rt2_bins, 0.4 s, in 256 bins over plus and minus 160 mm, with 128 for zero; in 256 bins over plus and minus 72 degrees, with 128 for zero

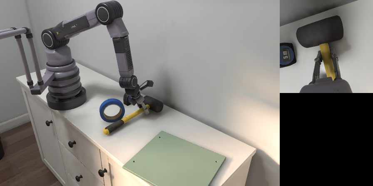R 411 -138 25, 31 31 -90, 71 -71 -1, 22. Camera 441 -1123 644, -4 88 -47, 100 3 -3

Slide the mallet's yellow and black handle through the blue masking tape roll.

0 123 134 187 128 128 131 254
